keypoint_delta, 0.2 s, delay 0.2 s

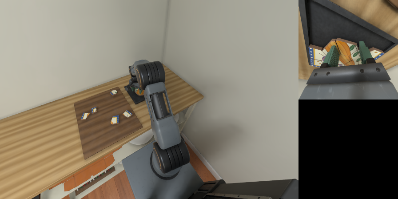R -97 609 614, 0 100 1, -92 -1 40, 57. Base. Camera 646, 0 76 64, 100 0 0

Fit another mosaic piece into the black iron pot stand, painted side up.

R490481493505500494494500507 B500500500
